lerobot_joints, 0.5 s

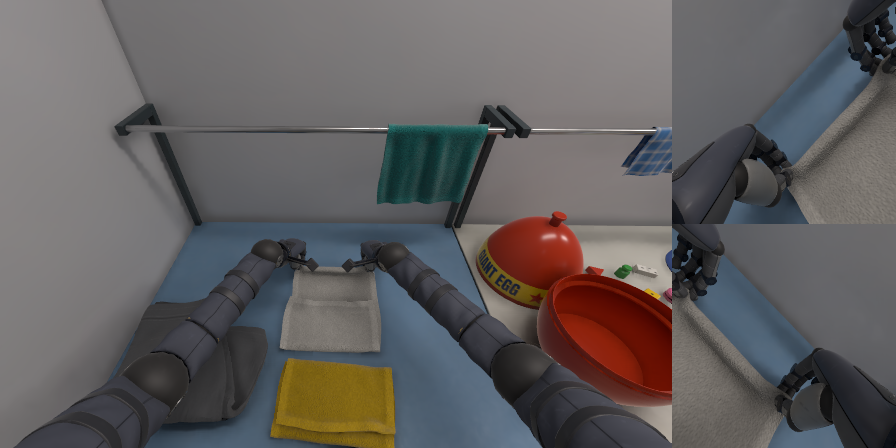R joints 42 12 -48 60 17 -45 28, 686 -94 817, 11 1 -99, 97 21 11, 0, tips 15 45 121, 18 60 126, 4 59 126, -13 53 122, -28 55 109. L joints 39 10 -35 58 21 -44 10, 694 111 816, 11 -2 -99, -95 28 -11, 0, tips 16 -47 120, 18 -60 126, 3 -54 124, -13 -51 121, -28 -54 110. Torso joints 775. Base. Head 0 42. Camera 134 0 1493, 74 0 -67, 0 -100 0
{"right_j1.pos": 41.8, "right_j2.pos": 12.4, "right_j3.pos": -47.9, "right_j4.pos": 59.9, "right_j5.pos": 17.5, "right_j6.pos": -45.4, "right_j7.pos": 27.7, "right_grip.pos": 0, "right_thumb_x.pos": 15.3, "right_thumb_y.pos": 44.8, "right_thumb_z.pos": 121.3, "right_index_x.pos": 18.0, "right_index_y.pos": 60.4, "right_index_z.pos": 125.8, "right_middle_x.pos": 3.8, "right_middle_y.pos": 59.4, "right_middle_z.pos": 125.5, "right_ring_x.pos": -12.8, "right_ring_y.pos": 53.0, "right_ring_z.pos": 122.1, "right_little_x.pos": -28.0, "right_little_y.pos": 54.7, "right_little_z.pos": 109.1, "left_j1.pos": 38.8, "left_j2.pos": 9.8, "left_j3.pos": -35.4, "left_j4.pos": 57.5, "left_j5.pos": 20.6, "left_j6.pos": -44.4, "left_j7.pos": 9.7, "left_grip.pos": 0, "left_thumb_x.pos": 16.3, "left_thumb_y.pos": -46.8, "left_thumb_z.pos": 120.3, "left_index_x.pos": 17.7, "left_index_y.pos": -60.0, "left_index_z.pos": 125.8, "left_middle_x.pos": 3.3, "left_middle_y.pos": -54.4, "left_middle_z.pos": 123.6, "left_ring_x.pos": -12.6, "left_ring_y.pos": -51.4, "left_ring_z.pos": 121.4, "left_little_x.pos": -28.1, "left_little_y.pos": -53.6, "left_little_z.pos": 109.5, "t1.pos": 774.6, "forward.pos": 0.0, "left.pos": 0.0, "turn_left.pos": 0.0, "pan.pos": 0.0, "tilt.pos": 42.1}

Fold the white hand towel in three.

{"right_j1.pos": 36.2, "right_j2.pos": 18.1, "right_j3.pos": -46.9, "right_j4.pos": 79.8, "right_j5.pos": 9.6, "right_j6.pos": -52.9, "right_j7.pos": 33.7, "right_grip.pos": 1, "right_thumb_x.pos": 19.5, "right_thumb_y.pos": 68.4, "right_thumb_z.pos": 109.0, "right_index_x.pos": 19.3, "right_index_y.pos": 38.2, "right_index_z.pos": 117.0, "right_middle_x.pos": 4.7, "right_middle_y.pos": 48.9, "right_middle_z.pos": 120.7, "right_ring_x.pos": -12.8, "right_ring_y.pos": 52.8, "right_ring_z.pos": 122.0, "right_little_x.pos": -27.9, "right_little_y.pos": 54.6, "right_little_z.pos": 109.1, "left_j1.pos": 32.2, "left_j2.pos": 15.7, "left_j3.pos": -35.6, "left_j4.pos": 78.2, "left_j5.pos": 14.4, "left_j6.pos": -50.4, "left_j7.pos": 16.7, "left_grip.pos": 0, "left_thumb_x.pos": 19.4, "left_thumb_y.pos": -68.3, "left_thumb_z.pos": 108.4, "left_index_x.pos": 19.5, "left_index_y.pos": -38.2, "left_index_z.pos": 116.8, "left_middle_x.pos": 4.6, "left_middle_y.pos": -48.2, "left_middle_z.pos": 120.8, "left_ring_x.pos": -12.6, "left_ring_y.pos": -52.2, "left_ring_z.pos": 121.4, "left_little_x.pos": -28.0, "left_little_y.pos": -53.6, "left_little_z.pos": 109.5, "t1.pos": 774.8, "forward.pos": 0.0, "left.pos": 0.0, "turn_left.pos": 0.0, "pan.pos": 0.0, "tilt.pos": 42.0}
